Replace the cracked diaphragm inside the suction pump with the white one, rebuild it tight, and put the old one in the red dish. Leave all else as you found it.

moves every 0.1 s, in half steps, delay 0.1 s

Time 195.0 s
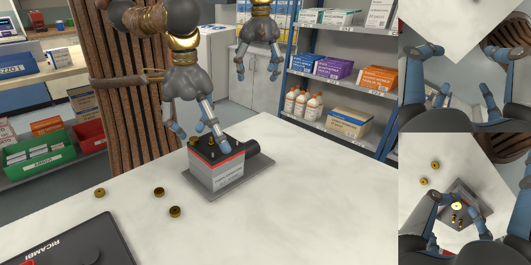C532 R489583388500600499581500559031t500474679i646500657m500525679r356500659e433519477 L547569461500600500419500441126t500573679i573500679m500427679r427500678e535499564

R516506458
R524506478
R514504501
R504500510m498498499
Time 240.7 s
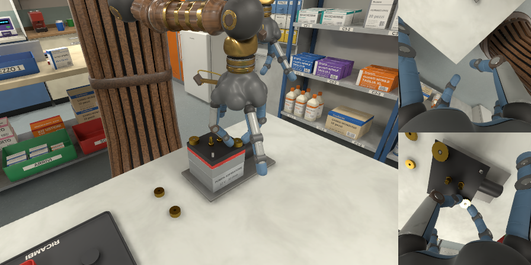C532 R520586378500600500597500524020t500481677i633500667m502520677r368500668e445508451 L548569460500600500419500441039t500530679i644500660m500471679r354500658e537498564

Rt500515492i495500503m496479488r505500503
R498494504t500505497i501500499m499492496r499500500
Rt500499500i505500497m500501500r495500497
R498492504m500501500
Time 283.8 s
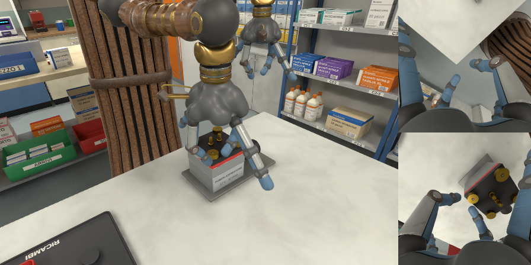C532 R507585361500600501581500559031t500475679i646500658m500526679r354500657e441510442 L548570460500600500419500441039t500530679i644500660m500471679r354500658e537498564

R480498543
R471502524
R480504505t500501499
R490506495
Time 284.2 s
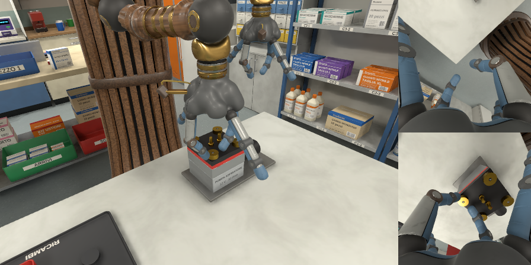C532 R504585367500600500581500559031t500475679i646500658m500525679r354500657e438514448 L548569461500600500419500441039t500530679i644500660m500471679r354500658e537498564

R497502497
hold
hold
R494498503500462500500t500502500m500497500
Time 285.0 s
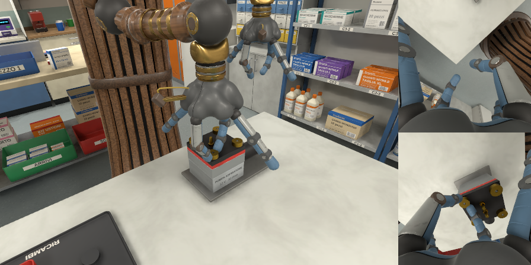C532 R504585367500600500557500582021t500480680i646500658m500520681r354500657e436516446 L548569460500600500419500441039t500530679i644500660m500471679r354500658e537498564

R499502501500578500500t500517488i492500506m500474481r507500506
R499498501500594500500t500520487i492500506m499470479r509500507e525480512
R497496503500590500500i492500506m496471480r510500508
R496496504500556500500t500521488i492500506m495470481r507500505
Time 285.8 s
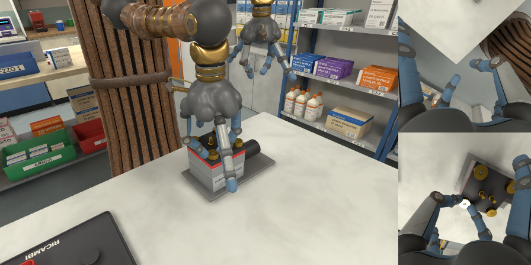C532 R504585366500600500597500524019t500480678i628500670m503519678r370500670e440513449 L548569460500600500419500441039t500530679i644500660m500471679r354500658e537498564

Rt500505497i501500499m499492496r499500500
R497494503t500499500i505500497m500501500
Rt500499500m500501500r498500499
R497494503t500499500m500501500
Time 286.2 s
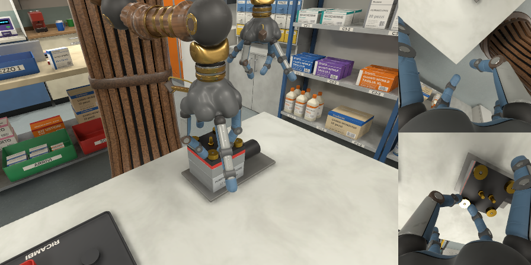C532 R504585367500600500597500524023t500478678i629500670m503521679r370500670e440513449 L548569460500600500419500441039t500530679i644500660m500471679r354500658e537498564

R499494501t500498499m500501499
R499492501t500494499i503500498m499506499r497500498
R499484501t500488500i509500494m498512500r491500493
R499474501t500484501i512500492m498516501r490500492
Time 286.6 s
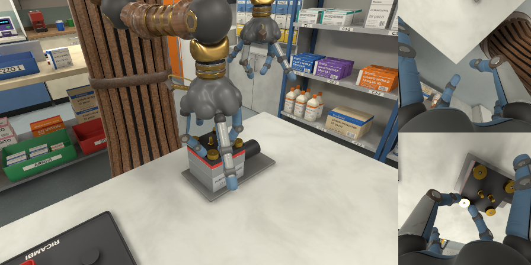C532 R504583367500600500597500524035t500472678i633500667m502526678r367500668e440513449 L548569460500600500419500441039t500530679i644500660m500471679r354500658e537498564

R497460503t500483501i511500492m498518501r491500493
R493452501500498500500t500483500i507500494m499518500r491500492e513490505
R472464493500486500500t500490500r491500493
R447482486500474500500i504500496r495500496
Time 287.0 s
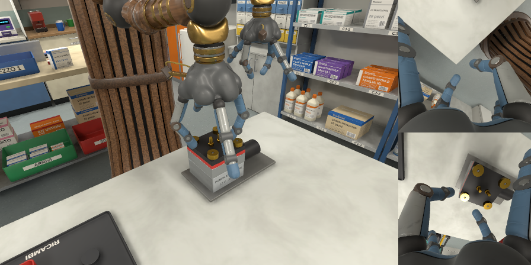C532 R503575366500600500597500526072t500453678i642500661m500545679r360500663e441512450 L548569460500600500419500441039t500530679i644500660m500471679r354500658e537498564

R419492477500468500500r495500496
R406490472501466501500i505500496
R406484472501466501500i505500496e462526489
R419478477500468500500e469520490
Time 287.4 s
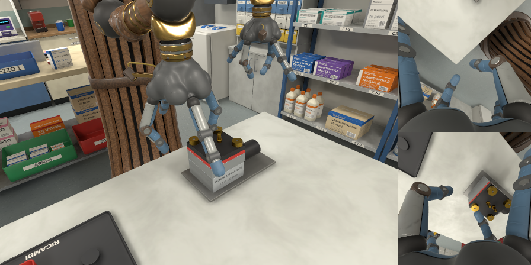C532 R484572360500600500586500552079t500451679i645500658m500549679r356500659e431520449 L548569460500600500419500441039t500530679i644500660m500471679r354500658e537498564

R436478483500482500500i501500499r498500498e478514491
R454482488i501500499e489506491
R475490493501500501500
Rr497500497
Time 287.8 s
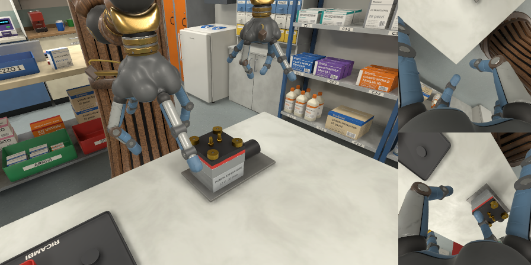C532 R474569357500600500581500559079t500451679i645500659m500549679r356500660e427522447 L548569460500600500419500441039t500530679i644500660m500471679r354500658e537498564

hold
R497498503
hold
hold
hold
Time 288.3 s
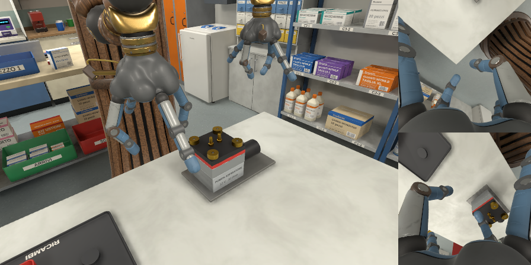C532 R473569357500600500581500559079t500451679i645500659m500549679r357500660e427522447 L548569460500600500419500441039t500530679i644500660m500471679r354500658e537498564

hold
hold
hold
hold
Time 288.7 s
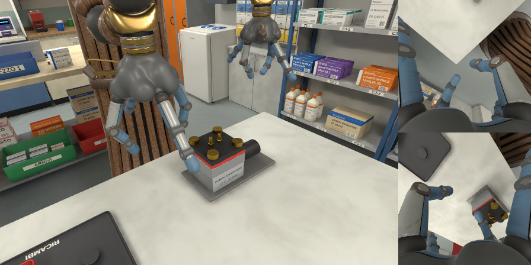C532 R473569357500600500581500559079t500451679i645500659m500549679r357500660e427522447 L548569460500600500419500441039t500530679i644500660m500471679r354500658e537498564

hold
hold
hold
hold
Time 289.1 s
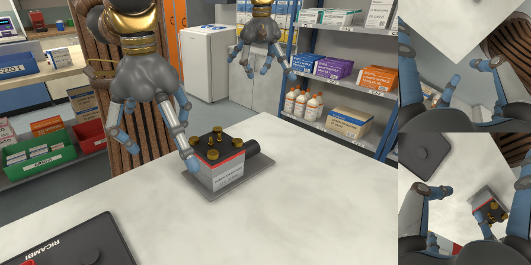C532 R473569357500600500581500559079t500451679i645500659m500549679r357500660e427522447 L548569460500600500419500441039t500530679i644500660m500471679r354500658e537498564

done
